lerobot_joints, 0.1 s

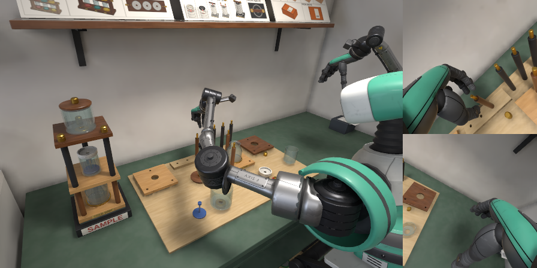R joints 132 71 -66 106 -93 111 -139, 437 -340 414, 0 0 -100, 98 -18 0, 96, tips 15 -12 123, 21 106 124, 4 106 125, -13 107 122, -28 104 102. L joints 97 31 -64 72 61 -73 25, 710 140 202, 6 -2 -100, -97 22 -6, 30, tips 15 -24 124, 24 -69 126, 6 -69 126, -10 -40 66, -21 -39 60. Torso joints 170. Base. Camera -79 665 660, 74 -48 -46, -54 -84 2
{"right_j1.pos": 131.9, "right_j2.pos": 71.5, "right_j3.pos": -66.0, "right_j4.pos": 106.4, "right_j5.pos": -93.0, "right_j6.pos": 110.8, "right_j7.pos": -138.8, "right_grip.pos": 100, "right_thumb_x.pos": 15.0, "right_thumb_y.pos": -12.0, "right_thumb_z.pos": 123.1, "right_index_x.pos": 21.1, "right_index_y.pos": 105.6, "right_index_z.pos": 124.2, "right_middle_x.pos": 4.0, "right_middle_y.pos": 106.3, "right_middle_z.pos": 125.3, "right_ring_x.pos": -12.5, "right_ring_y.pos": 106.7, "right_ring_z.pos": 121.6, "right_little_x.pos": -28.1, "right_little_y.pos": 104.4, "right_little_z.pos": 102.2, "left_j1.pos": 96.6, "left_j2.pos": 31.1, "left_j3.pos": -64.0, "left_j4.pos": 72.3, "left_j5.pos": 61.0, "left_j6.pos": -72.8, "left_j7.pos": 24.7, "left_grip.pos": 31, "left_thumb_x.pos": 14.6, "left_thumb_y.pos": -24.0, "left_thumb_z.pos": 124.3, "left_index_x.pos": 24.0, "left_index_y.pos": -69.0, "left_index_z.pos": 125.6, "left_middle_x.pos": 6.2, "left_middle_y.pos": -69.1, "left_middle_z.pos": 125.7, "left_ring_x.pos": -10.1, "left_ring_y.pos": -40.1, "left_ring_z.pos": 66.2, "left_little_x.pos": -21.3, "left_little_y.pos": -38.7, "left_little_z.pos": 60.1, "t1.pos": 170.1, "forward.pos": 0.0, "left.pos": 0.0, "turn_left.pos": 0.0}

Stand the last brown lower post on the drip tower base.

{"right_j1.pos": 132.0, "right_j2.pos": 71.5, "right_j3.pos": -65.9, "right_j4.pos": 106.4, "right_j5.pos": -92.9, "right_j6.pos": 110.9, "right_j7.pos": -138.8, "right_grip.pos": 100, "right_thumb_x.pos": 14.9, "right_thumb_y.pos": -12.0, "right_thumb_z.pos": 123.1, "right_index_x.pos": 21.1, "right_index_y.pos": 105.6, "right_index_z.pos": 124.3, "right_middle_x.pos": 3.9, "right_middle_y.pos": 106.3, "right_middle_z.pos": 125.3, "right_ring_x.pos": -12.6, "right_ring_y.pos": 106.7, "right_ring_z.pos": 121.6, "right_little_x.pos": -28.2, "right_little_y.pos": 104.3, "right_little_z.pos": 102.2, "left_j1.pos": 96.1, "left_j2.pos": 28.2, "left_j3.pos": -63.9, "left_j4.pos": 63.9, "left_j5.pos": 60.7, "left_j6.pos": -68.7, "left_j7.pos": 19.7, "left_grip.pos": 31, "left_thumb_x.pos": 14.8, "left_thumb_y.pos": -23.9, "left_thumb_z.pos": 124.3, "left_index_x.pos": 23.9, "left_index_y.pos": -68.4, "left_index_z.pos": 125.6, "left_middle_x.pos": 6.2, "left_middle_y.pos": -69.2, "left_middle_z.pos": 125.7, "left_ring_x.pos": -10.2, "left_ring_y.pos": -40.2, "left_ring_z.pos": 65.7, "left_little_x.pos": -21.0, "left_little_y.pos": -38.6, "left_little_z.pos": 60.0, "t1.pos": 170.0, "forward.pos": 0.0, "left.pos": 0.0, "turn_left.pos": 0.0}
